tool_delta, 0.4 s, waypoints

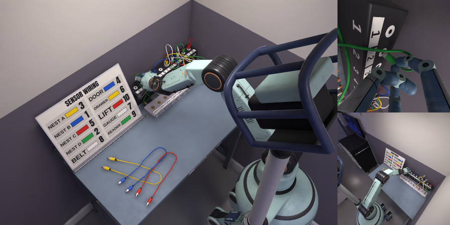R -131 1121 1046, -45 56 70, -28 -83 49, 17, tips 0 28 102, 9 7 143, -7 7 143. Base. Camera 1240, 0 80 60, 100 0 0

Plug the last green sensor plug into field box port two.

R500485509502500500486t500500498i485491491m515490490 B500500500
